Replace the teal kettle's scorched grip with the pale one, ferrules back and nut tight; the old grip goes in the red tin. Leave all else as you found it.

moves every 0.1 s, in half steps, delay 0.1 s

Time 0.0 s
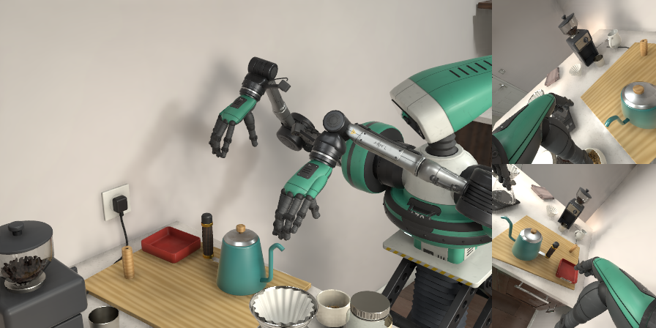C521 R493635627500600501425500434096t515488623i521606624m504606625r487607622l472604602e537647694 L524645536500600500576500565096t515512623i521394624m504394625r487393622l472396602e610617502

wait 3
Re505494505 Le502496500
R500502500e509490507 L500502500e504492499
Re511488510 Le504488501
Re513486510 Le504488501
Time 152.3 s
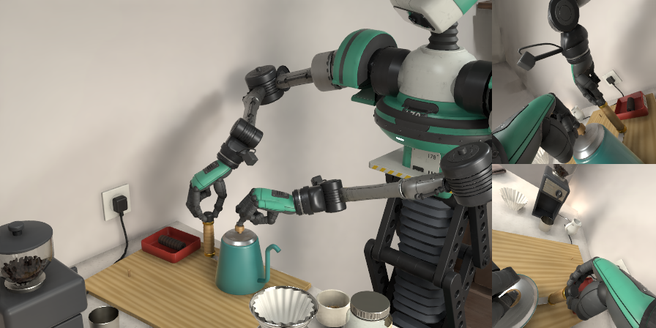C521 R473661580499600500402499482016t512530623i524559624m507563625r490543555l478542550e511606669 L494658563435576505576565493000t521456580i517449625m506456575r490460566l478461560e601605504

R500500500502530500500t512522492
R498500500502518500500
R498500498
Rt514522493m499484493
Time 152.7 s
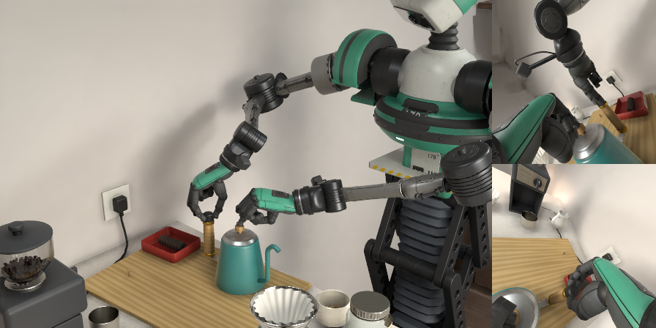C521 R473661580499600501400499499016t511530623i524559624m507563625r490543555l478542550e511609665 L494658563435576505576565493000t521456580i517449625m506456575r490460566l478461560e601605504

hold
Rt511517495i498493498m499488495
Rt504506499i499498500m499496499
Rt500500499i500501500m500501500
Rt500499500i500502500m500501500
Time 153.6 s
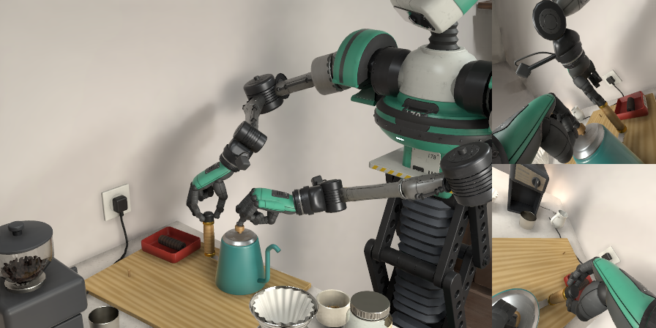C521 R473661580499600501400499499023t511526623i524562625m507566626r490543555l478542550e511609665 L494658563435576505576565493000t521456580i517449625m506456575r490460566l478461560e601605504

Rt503496501m500505500r500499505l500499504
Rt503498501r500499504l501499506
R498498500t502498501i500504501m500502501r500499506l501499505 L500514498
R498490500t501492500i500508500m500508500r500499505l500500503 L500504498
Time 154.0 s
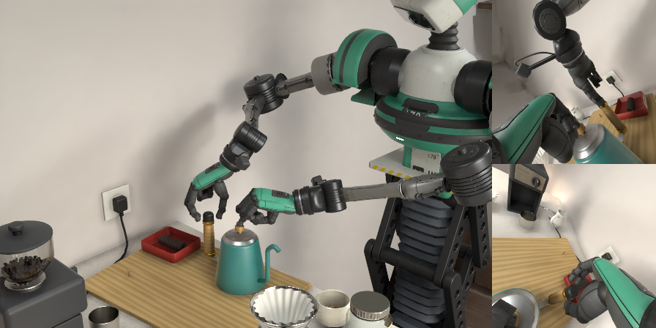C521 R473661580499600501400499499036t514521624i524573625m507572625r490541560l478540556e511609665 L494658563435576505576565493000t521456580i517449625m506456575r490460566l478461560e601605504

R498476498t501488500i500511500m500512500r500499505l500500502 L500492498e496486497
R500456500r500500502l500500502 L502468498e497470491
R503440505r500500501l501500501 L506446501e500460486
R511426518t500498500l501500501 L519428507i500499500e505454483
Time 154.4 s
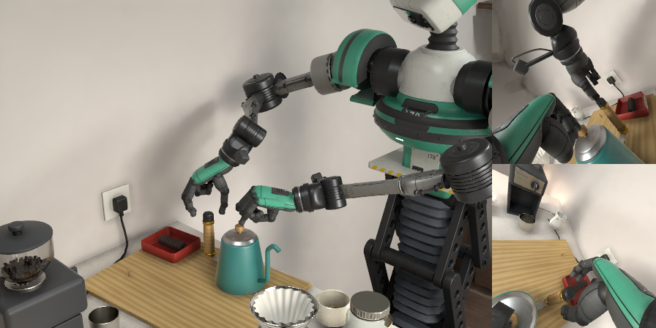C521 R473654580499600501400499499059t515510624i524583625m507584626r490540565l478539559e510606666 L495654562436577505576564493000t521456580i518454624m506456575r490460566l478461560e601600502

R517422531 L534424515e509448479
R519428535 L536430518i500499500e511452481
R517442533500500498500 L532444515i500499500e510460485
R512458524 L523458510i499497501e507472491
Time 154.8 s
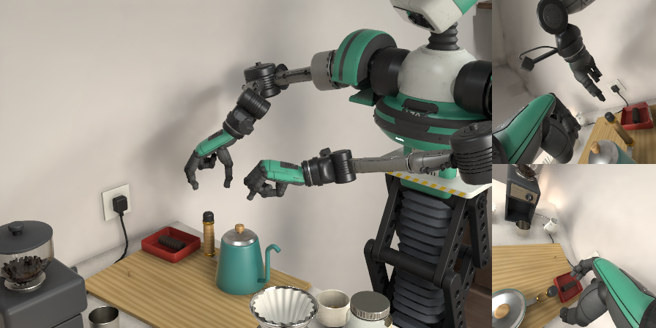C521 R477639586499600501400499499060t515509624i524584625m507585625r490540566l479539559e511597673 L501639565436577505576564493000t521456580i518455623m506456575r490460566l478461560e603590498

R508474515 L514474504e505482495
R503486507 L506488503i500498501e503488496
hold
Li500498501
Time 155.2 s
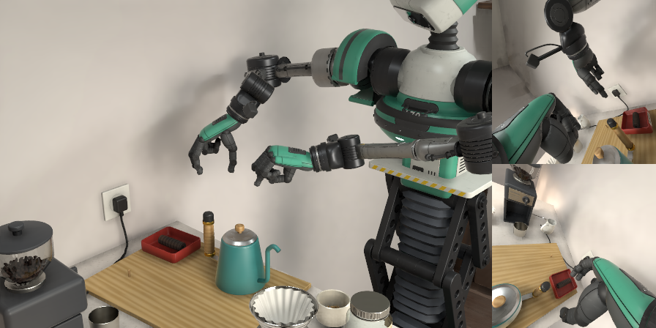C521 R478634589500600501400500499060t515509624i524584625m507585625r490540566l479539559e512595675 L504634566436577505576564493000t521456580i518454624m506456575r490460566l478461560e604587497

L500500500
hold
hold
hold
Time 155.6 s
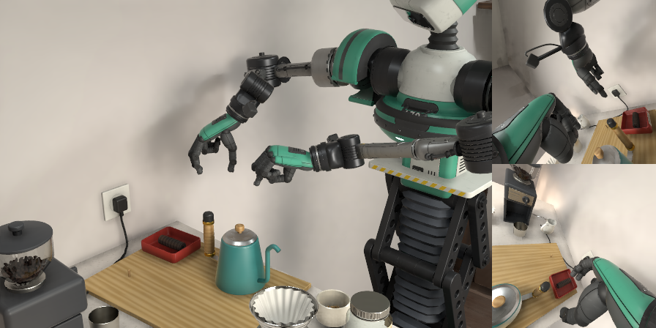C521 R478634589500600501400500499060t515509624i524584625m507585625r490540566l479539559e512595675 L504634566436577505577564493000t521456580i518453624m506456575r490460566l478461560e604587497

R502498500
hold
hold
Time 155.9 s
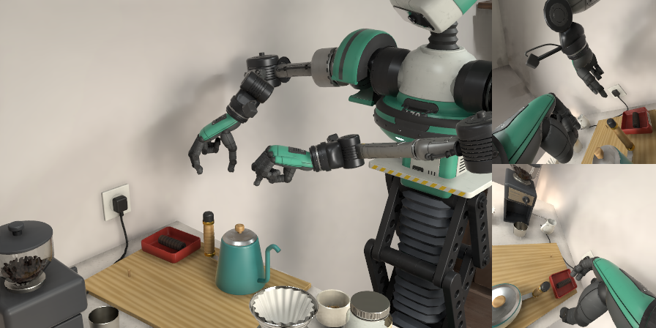C521 R478634589500600501400500499060t515509624i524584625m507585625r490540566l479539559e512595675 L504634566436577505577564493000t521456580i518453624m506456575r490460566l478461560e604587497

R500500500
hold
hold
hold
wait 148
done
